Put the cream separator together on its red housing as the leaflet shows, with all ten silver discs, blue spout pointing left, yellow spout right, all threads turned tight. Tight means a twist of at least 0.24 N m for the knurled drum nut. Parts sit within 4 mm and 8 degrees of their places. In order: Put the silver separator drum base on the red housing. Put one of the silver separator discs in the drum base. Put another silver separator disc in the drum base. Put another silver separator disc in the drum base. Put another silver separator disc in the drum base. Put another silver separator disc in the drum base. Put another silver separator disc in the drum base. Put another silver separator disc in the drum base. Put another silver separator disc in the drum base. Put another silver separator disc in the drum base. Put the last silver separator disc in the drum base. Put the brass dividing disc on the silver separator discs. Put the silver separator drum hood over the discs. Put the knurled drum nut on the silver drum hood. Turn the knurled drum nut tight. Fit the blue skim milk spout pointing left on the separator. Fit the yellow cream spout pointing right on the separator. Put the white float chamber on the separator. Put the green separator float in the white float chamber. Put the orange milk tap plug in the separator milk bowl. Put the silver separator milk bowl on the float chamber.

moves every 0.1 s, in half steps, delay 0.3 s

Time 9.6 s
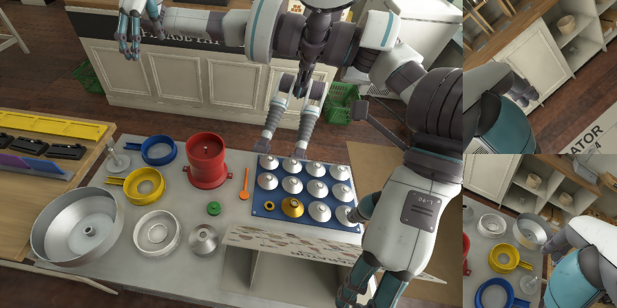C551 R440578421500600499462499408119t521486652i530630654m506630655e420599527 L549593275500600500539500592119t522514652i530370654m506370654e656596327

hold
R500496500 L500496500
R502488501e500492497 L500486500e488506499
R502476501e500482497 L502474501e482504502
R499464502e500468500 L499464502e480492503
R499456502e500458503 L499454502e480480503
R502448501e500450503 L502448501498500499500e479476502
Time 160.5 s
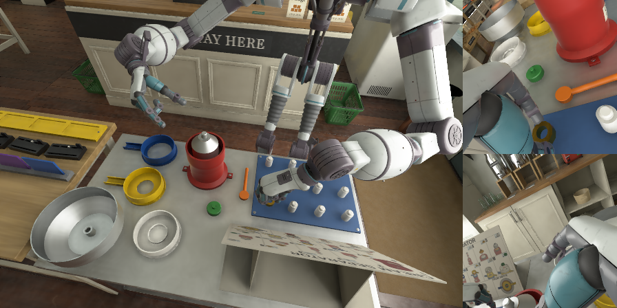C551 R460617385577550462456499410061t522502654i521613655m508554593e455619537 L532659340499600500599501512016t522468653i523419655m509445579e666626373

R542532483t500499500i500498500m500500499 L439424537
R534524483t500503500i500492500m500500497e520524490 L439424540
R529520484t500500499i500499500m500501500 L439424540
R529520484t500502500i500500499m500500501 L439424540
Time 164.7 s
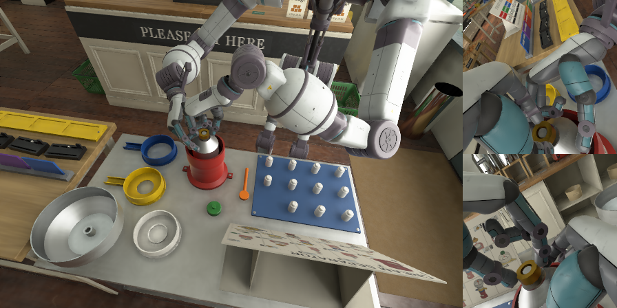C551 R480633377574550456450499414047t522512653i522605655m509554593e466630535 L481623374499600500599501512016t522468653i523418655m509445579e609620365

hold
R500504500i499498500 L499500502500540500500t501490498i501510498
R500508500 L500500503501580498500i501511497
R500510500 L501502498501598498500t501489498
R500510500i499497500 L500502500500600500500e466456476
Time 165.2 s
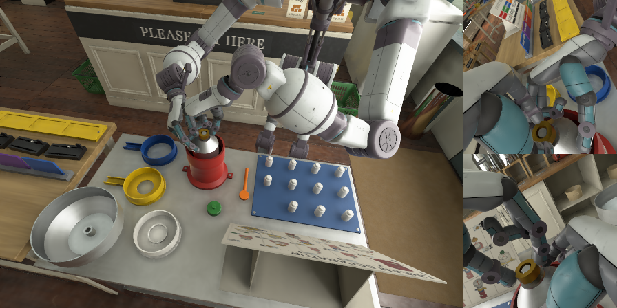C551 R480633377574550456450499414048t522511653i522605655m509554593e466630535 L481623375499600500600501501016t522468653i523418655m509445579e609619364

R499512502 L500500500502600501500
Rt498501501 L499500502503600500500
R500512500t497502501i498496500 L498500499501600498500
L497502500500600497500e419428486
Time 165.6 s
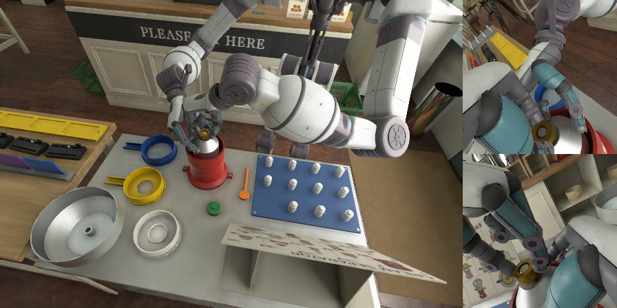C551 R480634376574550456449498414049t523511653i522606655m509554593e466630535 L482623375499600499581500441016t522468653i523418654m509445579e603609358

R502512501t497504500i499496500m500500499 L498500503500600497500e426388467
Rt498510499i500491500m500500497 L499500502500600497500e429354459
Rt498516499i501485500m500499496 L498500499500598497500e422342471
Rt497518498i500482499m500500496 L498500499500598497500e417346492
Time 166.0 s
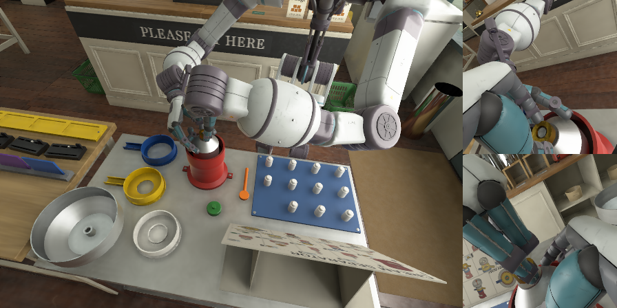C551 R480634377574550455450498414049t524510654i522606655m509554593e466630535 L481623376498600500520500402016t521468653i523419654m509445579e588593354

Rt497515499i500484499m500500496 L498500499500598497500e416360511
Rt497513499i500486499m500500496 L498500499500598497500e423402526
Rt496510500i499489500m500500496 L498502499498600499500
R503512500t496507500i499491500m500500496 L500502500498600499500e450464528
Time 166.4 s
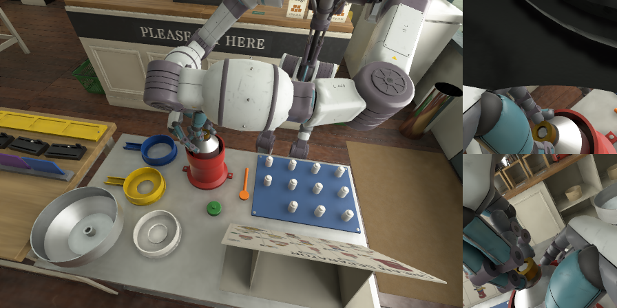C551 R480634377574550455449498414047t525512653i523606655m509554588e467630535 L481623376499600501441500419016t522468653i523419654m509445579e572561352

Rt496505500i499492500m500500496 L500500500497600498500e462456522
Rm500500496 L500500500496592499500e472454515
Rt495507499i499491500m500501497 L497500500497558500500
Rt495509499i499489500 L497502500497522500500
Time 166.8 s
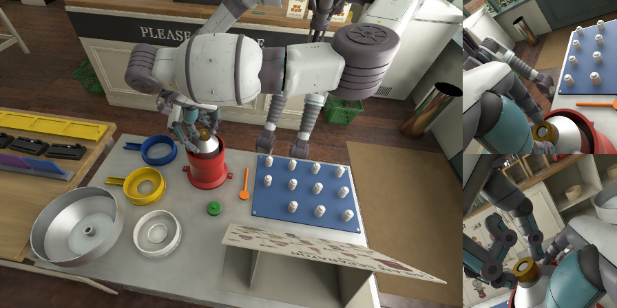C551 R480634377574550455449498414048t525512654i523607655m509554583e466630535 L482623376499600502404500471016t522468653i523418654m509445579e561551357

Rm500501499 L498502499
Rt495508500i499490500
R501512498t495506500i499492500 Lt500492498i501508498
Lt500497500i500503500
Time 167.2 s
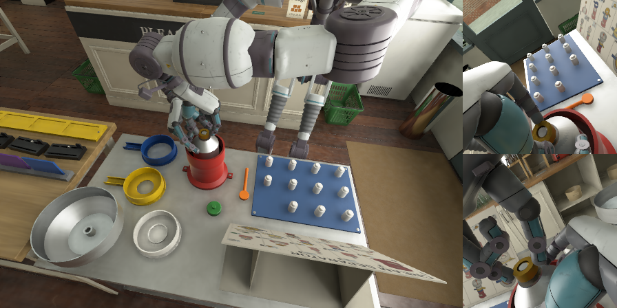C551 R480634377574550455449498414048t525512653i523607655m509555579e467630535 L482623376500600501400500506016t522468653i523418654m509445579e560548358

Lt500501500i500499500
hold
Rt495507500i499491500 Lt500501500
R503512500 Lt500501500i500499500
Lt500502500
Rt495508499 Li500499500
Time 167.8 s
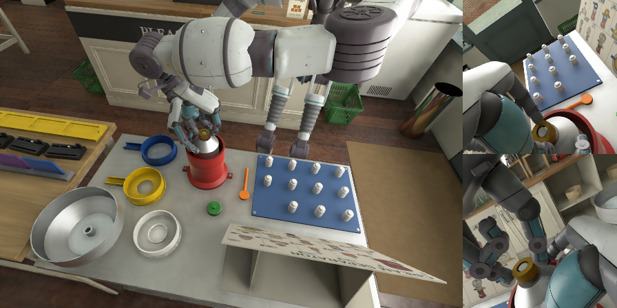C551 R480634377574550455449498414049t525511654i523606655m509556579e466630535 L482623376499600500400499506020t522470653i523415655m509445579e560548358

Rt495509499i499490500 L498502499500494500500t500501500
L498502499500460500500
Rt495508500 L498502499500422500500e513530492
Rt495506500i499491500 L499502494503404500500m500500501
Ri499492500 L499502494503400500500i500499500m500501503e539532476
L499502494502400501500m500501507
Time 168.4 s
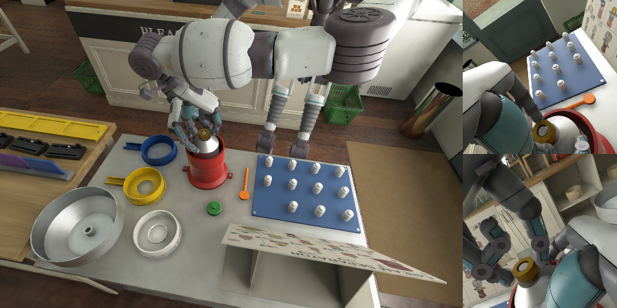C551 R480634377574550455449498414049t525512653i523607655m509556579e467630535 L481623376499600499403499477021t522471653i523415655m509445579e561551357

Ri499492500 L500502497502400501500i500499500m500501509e567526462
L501502496502400501500i500499500m499500508
Ri499491500 L501500496503398502500t499500500m499500506e591520455
L501500496503398502500m500500503
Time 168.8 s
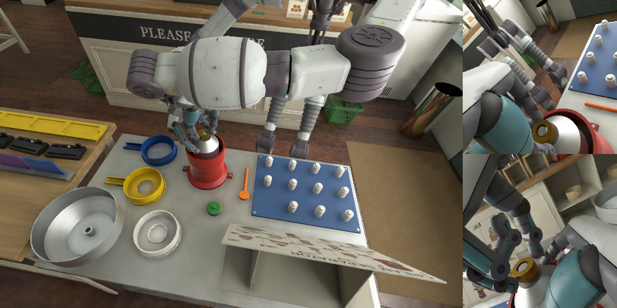C551 R480634377574550455449498414049t525511653i524606655m509556579e466630535 L481623376500600499443499418021t522471653i523414655m509446586e571557351

Rt495507500 L502500497502400504500m500500502e607508456
L501500498502400504500
L501498498502402504500m500499501e605488467
Rt495508499 L501498498504410505500
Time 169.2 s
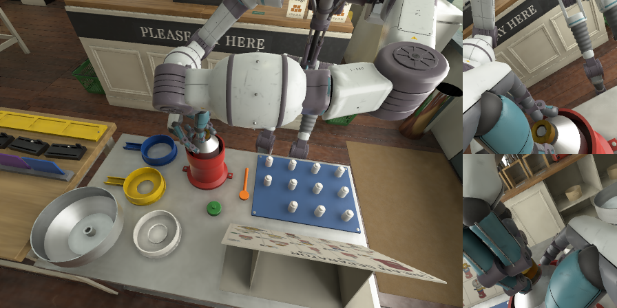C551 R480634377574550455449498414049t525511653i524606655m509556579e466630535 L481624375501600498514498401021t521471653i523413655m509446592e590560342

Rt495509499i499490500 L501500498501418506500e574462479
L501502498502424504500
Rt495508500 L501498498502432504500e541444487
Rt495507500i499492500 L502502501500438503500e527458493
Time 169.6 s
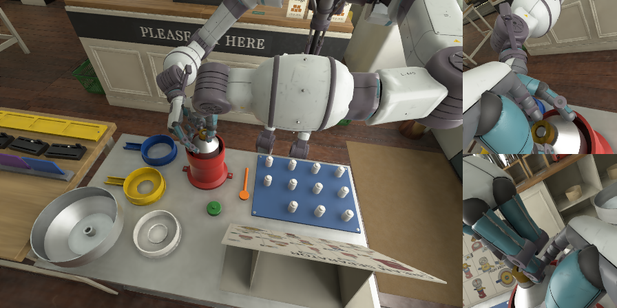C551 R480634377574550455449498414049t525512653i524606655m509556579e466630535 L482624375501600499573498431021t521471653i523413655m509446592e607555336

Rt495506500 L500500500500446503500e522494496
L500502500500468503500
L501502498499488502500
hold
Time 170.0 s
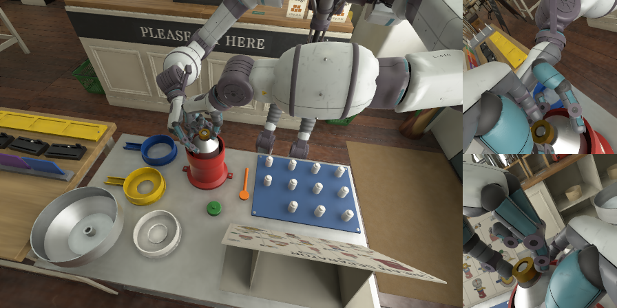C551 R480634377574550455449498414049t525512653i524606655m509556579e467630535 L481623375500600500596500471022t521471653i523413655m509445592e613547334

Rt495507500
Ri499491500
hold
Rt495508499i499490500 L500504497
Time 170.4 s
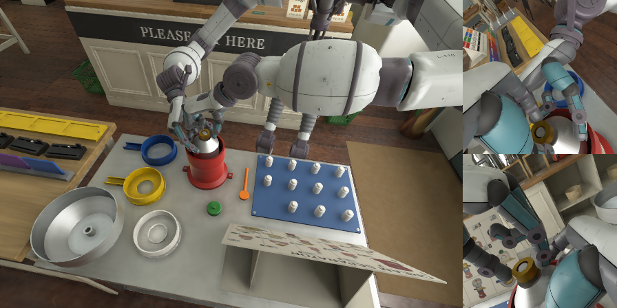C551 R480634377574550455449498414049t525511653i524606655m509556579e466630535 L482623375500600500597500477022t521471653i523413655m509445592e614548334

Rt495509499
hold
Rt495508500
Rt495507500i499491500
Rt495506500i499492500
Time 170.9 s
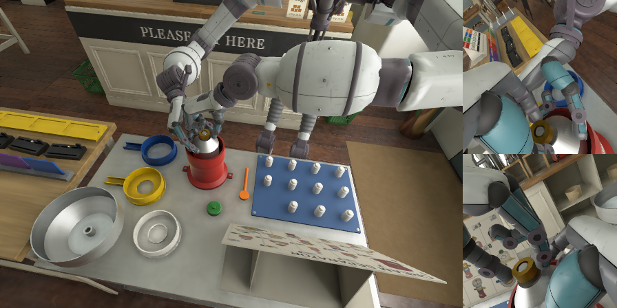C551 R480634377574550455449498414049t525511653i524606655m509556579e466630535 L482624375500600500597500476022t521471653i523413655m509445592e614548334

Lt500496500i500503500
Lt500495500i500505500
hold
Lt501500500i500501500
Lt501496499i501505499m500500499
Lt501491498i501509498m500501496
Lt500489497i501511497
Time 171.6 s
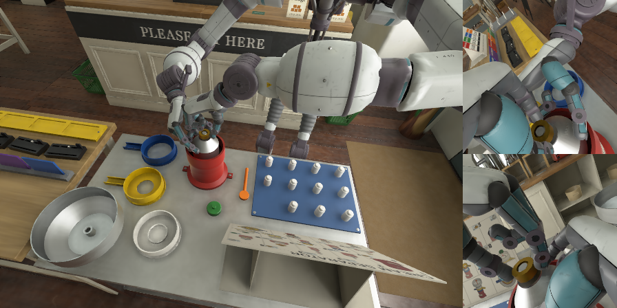C551 R480634377574550455449498414049t525511653i524606655m509556579e466630535 L482624375500600500597500476017t522468653i523416655m509445592e614548334

Lm500500496
Rt495507500i499491500 L498502499500516500500t501489498i502511498m500500496
L498500499500540500500m500500496
L497500498500556500500m500500496e487544505
Rt495508499i499490500 L497502498500562500500
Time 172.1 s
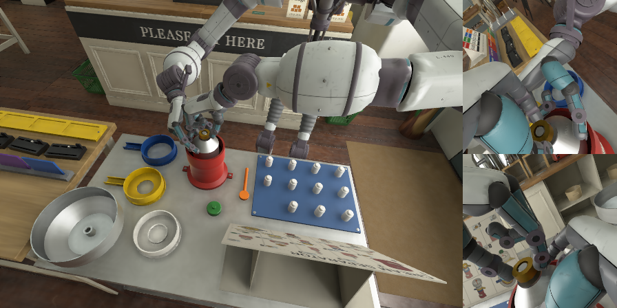C551 R480634377574550455449498414049t525511653i524606655m509556579e466630535 L482624375500600500596500472015t521467653i523417654m509446587e614548334

Rt495509499 L498502499501568498500i501511497m500500496
L498500499501574498500
Rt495508500 L496500499501584498500
Rt495506500i499491500 L496500499500594497500m500499498e409520528
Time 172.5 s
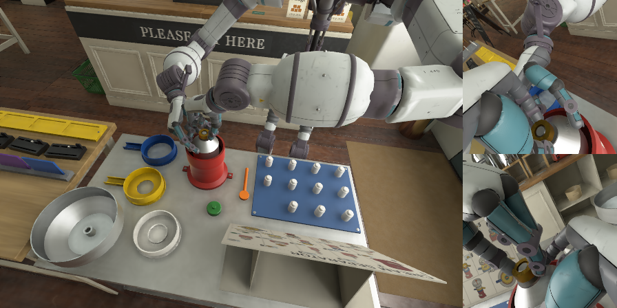C551 R480634377574550455449498414049t525512653i524606655m509556579e466630535 L482624375499600499569500428015t522467653i523417655m509446581e610558336

Ri499492500 L496500499500600497500
L497500500500600497500e389490539
L497500500498600496500
L497500500496600495500e394474545
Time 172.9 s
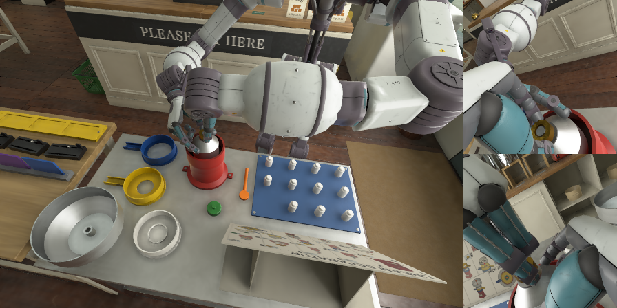C551 R480634377574550455449498414049t525511653i524606655m509556579e466630535 L481624375498600500517501401015t523466653i523417655m509445579e593564342

L497500500496600495500
R503514500 L497500500496600495500t498490497m500499500e414468544
L499500502497600498500
R503512500 L500500500497602498500e442464533
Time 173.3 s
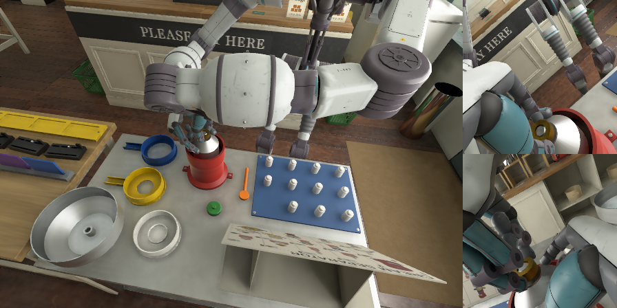C551 R480634377574550455449498414049t525511653i524606655m509556579e466630535 L481624376498600502446500416015t523466653i523417655m509445579e573560350

L500500500495602497500e454454526
L498498499494600498500e467446518
L500498500496570499500
L500500500497530498500
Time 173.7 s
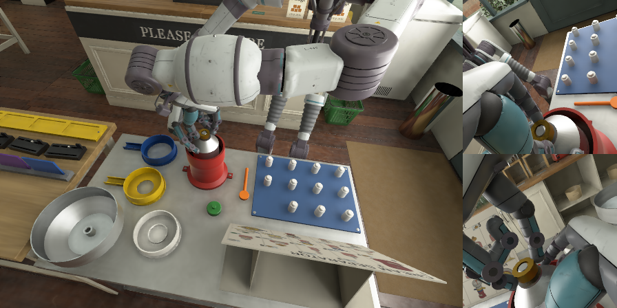C551 R480635377574550455449498414049t525511653i524606655m509556579e466630535 L482624376499600502401500484016t522467653i523417655m509444579e562553357

hold
L497500498497502500500
hold
hold
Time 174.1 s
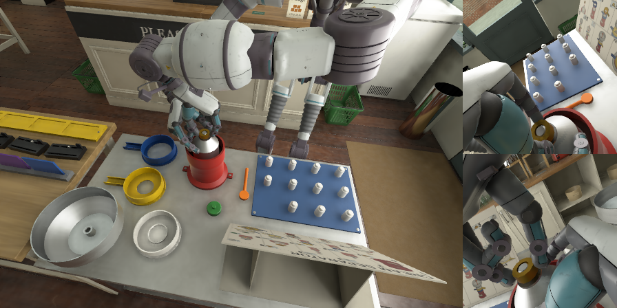C551 R480635377574550455449498414049t525511653i524606655m509556579e467630535 L482624376500600501400500506016t522467653i523417655m509444579e559549358

Lt499491498i502510498
Lt500496499i501505499
Lt500501500i499500500
Li499500500
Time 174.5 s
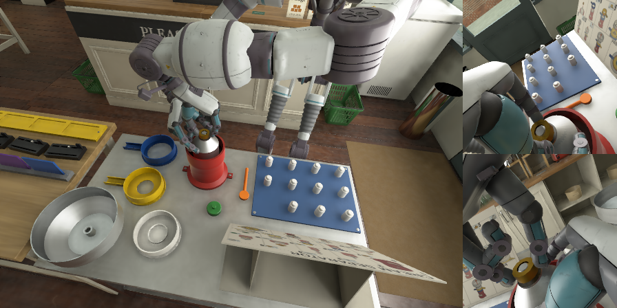C551 R480635377574550455449498414049t525511653i524606655m509556579e467630535 L482624376500600500400500507016t522467653i523417655m509444579e559548358

Lt500501500i500499500
Lt500501500
Lt500502500i500499500
hold
L500500500500498500500i500499499
L498500499500470500500e501508498
L500502497500430500500
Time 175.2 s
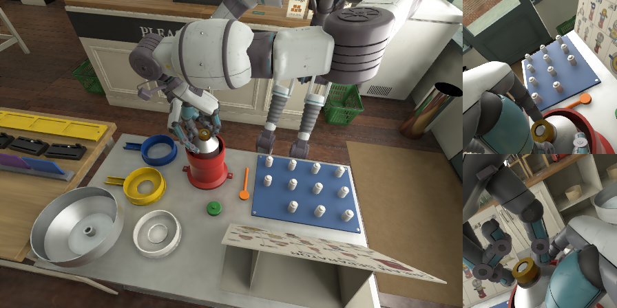C551 R480635377574550455449498414049t525511653i524606655m509556579e467630535 L481624376500600500400500507020t522469653i522414655m509444579e559548358

L498502496500408500500e522534486
L499502494503402500500m500501504
Rt495508500i499491500 L500500497502400501500t500501500m500500507e550528472
L500502497502398501500i500500501m500500507
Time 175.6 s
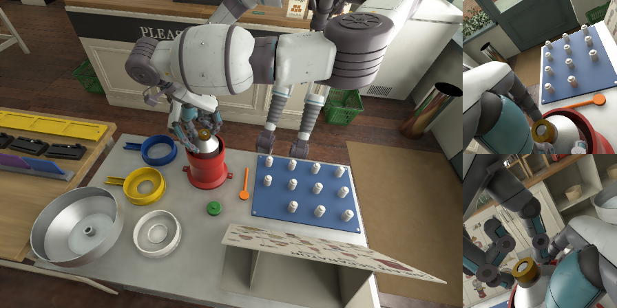C551 R480635377574550455449498414049t525511653i524606655m509556579e466630535 L481624376500600499406500465021t522470653i523413654m509444579e561553357

L500498497502398501500m500501507e576522459
Rt495509499i498490500 L502504497503400502500m500500503
Ri498489500 L501500496503400502500m500500503e600518453
Rt495509499 L501502496503400502500m500500503
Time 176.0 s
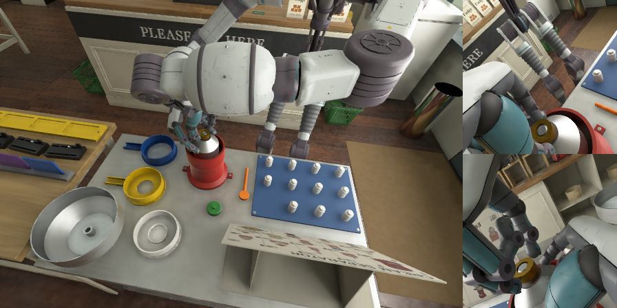C551 R480635377574550455449498414049t525511654i524606655m509556579e467630535 L481624376501600499454499411021t522470653i522413655m509445587e573558350

Ri499490500 L501500496502400504500e608504459
Rt495508500i499491500 L501500498502400504500m500500502
Rt495507500i499492500 L501498498502406504500m500500502e597480471
Rt495506500 L501500498502416504500
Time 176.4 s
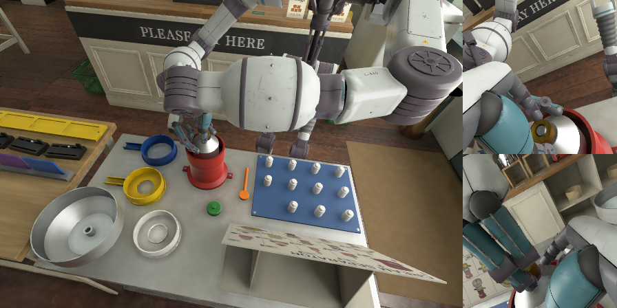C551 R480634377574550455449498414049t525512653i523606655m509556579e466630535 L481624375501600499526498403021t522470653i523413655m509445591e593560341

L500500500501424506500e562456483
Rt495507500 L502504501502432504500
Ri499491500 L502500501500438503500
Rt495508500 L500502500500442503500
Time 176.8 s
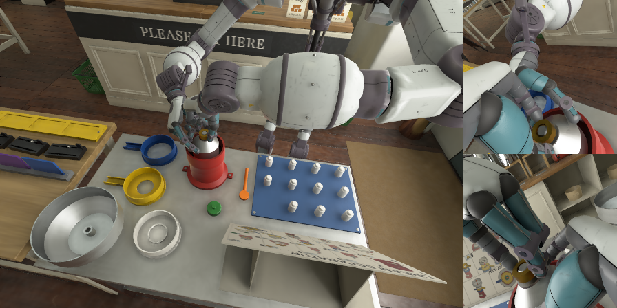C551 R480634377574550455449498414049t525511653i524606655m509556579e467630535 L481624375501600500582499443021t522471653i523413655m509445593e609553336

Rt495509499i499490500 L499500502499460504500e515484496
Ri499489500 L500502500500482503500
hold
Rt495508500i499490500
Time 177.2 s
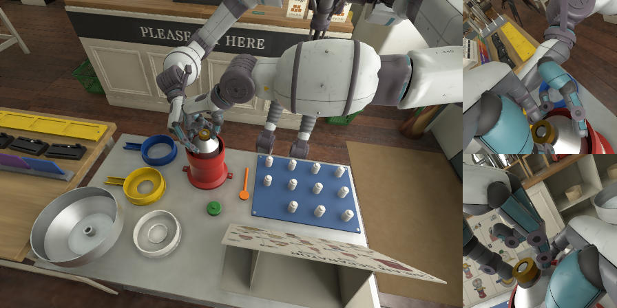C551 R480634377574550455449498414049t525512653i524606655m509556579e466630535 L481624375500600500596500474021t522471653i523413655m509445593e613545334

Rt495507500i499491500 L498500499t500501501i500502500
Ri499492500 Lt499498501i500505500
Lt500496500i501506500
Ri499491500 Lt500494500i501506500
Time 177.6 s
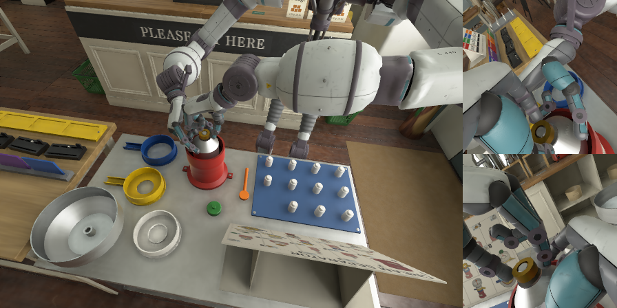C551 R480634377574550455449498414049t525511653i524606655m509556579e466630535 L481624375499600500597501476021t522471653i523413655m509445593e614546334

Rt495508500 Lt500499500i500502500
Lt500495499i500506498m500500499
Lt501490498i501510497m500501496
Rt495509499i499490500 Lt501487497i502512497
Rt495510499i499489500 Lt501488497m500500496
L500502500500518500500t501488497i502512497m500500496
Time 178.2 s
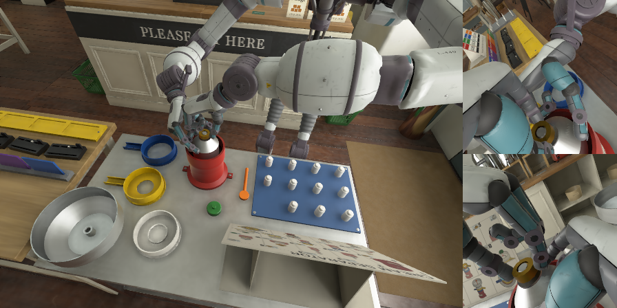C551 R480634377574550455449498414049t525511654i524606655m509556579e466630535 L481624375499600500597501475016t521468653i523418655m509446592e614546334

Rt495509500 L498502499498540499500m500500496
Rt495508500i499490500 L498500499500554500500i502513497m500500496e487546505
Rt495507500i499491500 L498500499501562498500
L500502497501570498500m500500496
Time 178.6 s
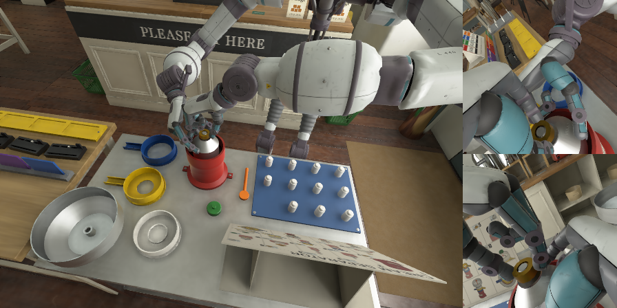C551 R480634377574550455449498414049t525512653i524606655m509556579e466630535 L481624375499600500593500462015t522467653i523418655m509446586e613548334

Rt495509500i499489500 L498500499500574500500
L498500499500582497500m500500497
Rt495510499 L497500500500594497500m500499498e409518528
Rt495511499i499487500 L496500499500600497500
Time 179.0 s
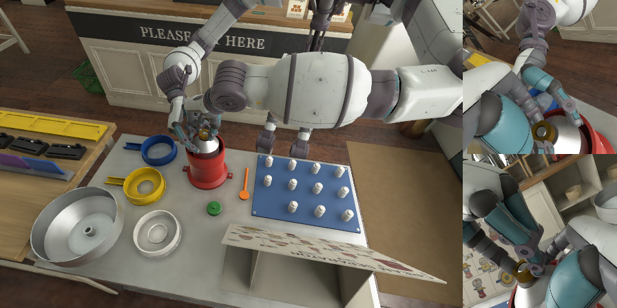C551 R480634377574550455449498414049t525511654i524606655m509556579e466630535 L482624375499600500569501427015t522467653i523418655m509446582e607559337

L496500499500600497500e392492538
L497500500498600496500
Rt495510499i499488499 L497500500495600497500e394474545
L497500500495602497500
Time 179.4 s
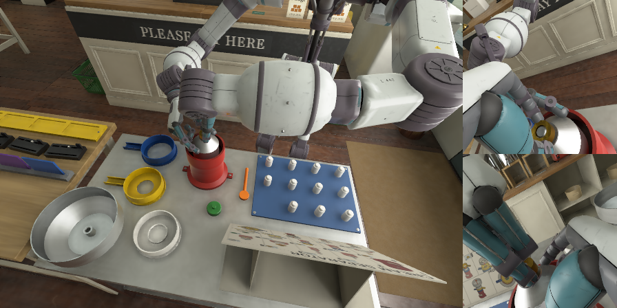C551 R480634377574550455449498414048t525512653i524606655m509556579e466630535 L481624375498600501507501400015t522467653i523418655m509445580e588562344

Rt495509500i499489500 L498500499495602497500e414468544
Rt495508500i499491500 L498500499495600497500
Rt495506500i499493500 L498500499495600497500e442464533
Ri499492500 L498500499495600497500
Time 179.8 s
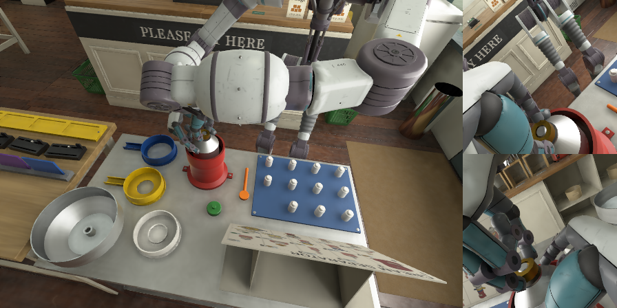C551 R480634377574550455449498414049t525512653i524606654m509556579e466630535 L481624376498600502437500422015t522467653i523418655m509445580e569558352

Rt495507499i499491500 L498500499494600498500e470452518
L498500499496572499500
L498500499497532498500
hold
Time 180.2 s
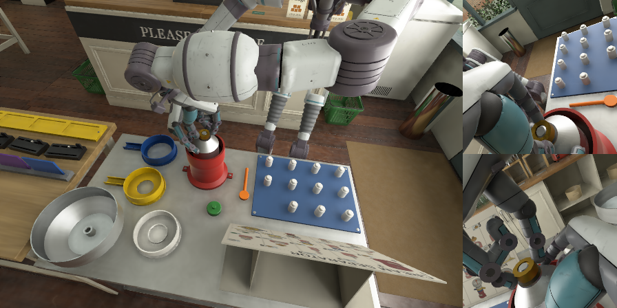C551 R480634377574550455449498414049t525512653i523607655m509556579e466630535 L482624376499600502400499493015t522467653i523418655m509445580e560551358

R501514498t495506500i499492500 L497500498497500500500
Rt495505500i499493500 Lt499490498i502512497m500499499
R503512500t494505500m500500501 Lt500496499i501505499
Lt501500500i499500500m500501500
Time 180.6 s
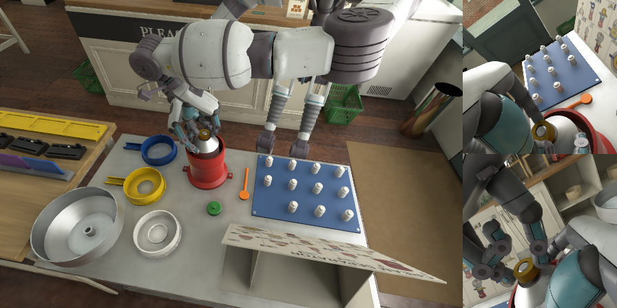C551 R480635377574550455449498414049t525511653i524606655m509556579e467630535 L482624376500600501400500507015t522467653i523418655m509445580e559548358

Rt494506500 Lt500501500i499500500m500501501
Ri498492500 L498500499t500501500i500500499
Lt500501500i501500500
Ri499492500 Lt500502500i500499500
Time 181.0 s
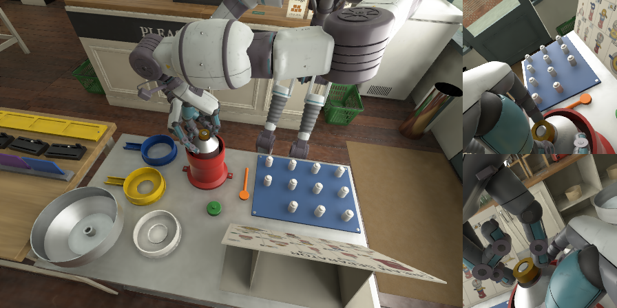C551 R480635377574550455449498414049t525511653i524606655m509556580e467630535 L481624376500600500400500507018t522468653i523416655m509445580e559548358

Rt494507500m500500499 Lt500504500i500497500
Lt500502500
Ri499491500
Rt495508499i499490500 Lm500501505
Rt495509499 L500502497500470500500t499500500i499500500m500501508
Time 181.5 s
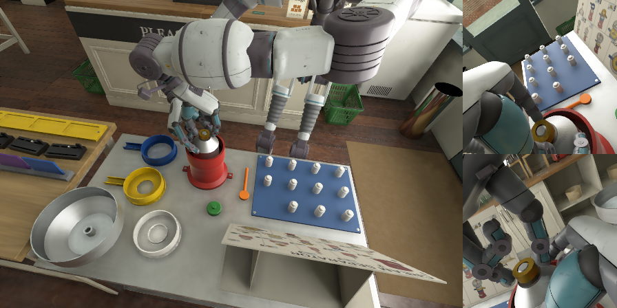C551 R480635377574550455449498414049t525511653i524606655m509556579e467630535 L481624376500600500400500507021t522471653i523413655m509445580e559548358

Rt494509499 L500502497500430500500m500501509e509524494
Rt494507500 L498502496500406500500m500500507
Rt494506500i499491500 L498502496502402501500m500500503e532532479
Rt494506500i498492500 L500502497502400501500m500499503
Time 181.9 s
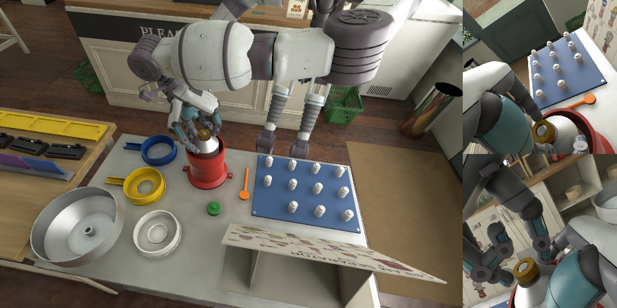C551 R480635377574550455449498414049t525512653i524607655m509556579e467630535 L482624376500600500401500483022t522471653i522412655m509446588e560551358

L500500497502400501500e563528464
Rt494508499i499491500 L500500497502400501500
L500500497503400502500e589522455
L500502497503400502500
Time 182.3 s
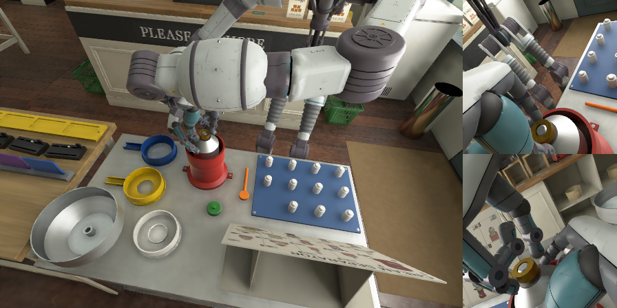C551 R480634377574550455449498414049t525511653i523606655m509556579e466630535 L481623376500600499445499416022t521471653i522412655m509446592e569557352

Rt495507500 L501500496503400502500e605512457
Rt495506500i499492500 L502502497502398504500
Rt494506500 L501500498502400504500e607492463
L501500498502406504500
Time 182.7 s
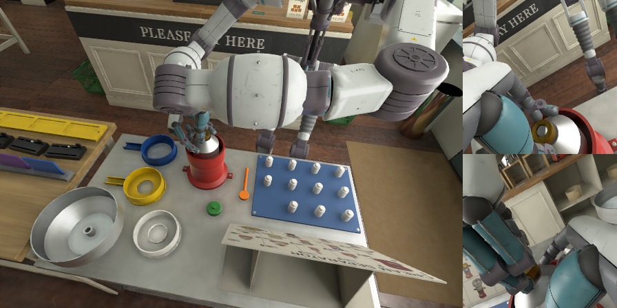C551 R480635377574550455449498414049t525511653i524606655m509556579e466630535 L481624375501600499507499400022t521471653i522412655m509446593e588560343

L501500498502416504500
Rt495507500 L500500500502424504500e562460483
L500502500501432506500
L500500500499438504500
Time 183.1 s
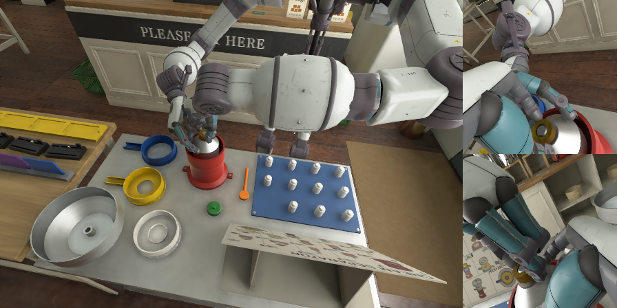C551 R480635377574550455449498414049t525511653i524606655m509556579e466630535 L481624375502600500574499432022t521471653i522412655m509446593e606556337

Ri499491500 L502504501500442503500
Rt495508499 L499500502500460503500e515486496
L500500500500482503500
hold
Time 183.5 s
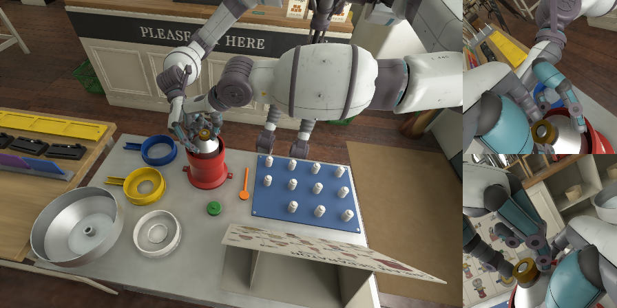C551 R480634377574550455449498414049t525511653i524606655m509556579e466630535 L481624375500600500596500471022t521471653i522412655m509446593e612546335

Rt494506500i498491500
Ri498493500 Li500502500
Rt495505500 Lt500496500i501506500
Rt495506500m500500501 L500502500t500495500i501507500
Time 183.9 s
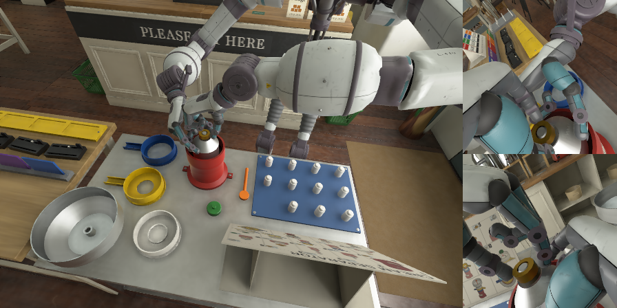C551 R480634377574550455449498414049t525511653i524606655m509556579e466630535 L481623375499600500597501475022t521471653i522413655m509446593e614546334

Rt495507500i499492500 Li501507500
Ri499491500m501500500 Li500504499
Rm500500499 L498502499t501493498i501508497m500500497
Rt495508500 Lt501489497i502512496m500501496
Ri499490500 L498502499498518499500t501489497m500500496
